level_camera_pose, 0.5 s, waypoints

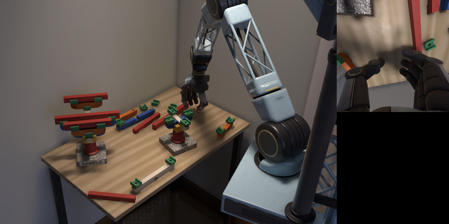R 146 1139 1751, -3 100 5, -53 -6 84, 42, tips 0 -34 176, 30 32 178, 0 32 178, -30 31 178. Camera 1226, 1 56 83, 100 -1 0
R536785688497600505447494584042t500500500i500500500m500500500r500500500

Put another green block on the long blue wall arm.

R519784703501600503508497600043i500499499
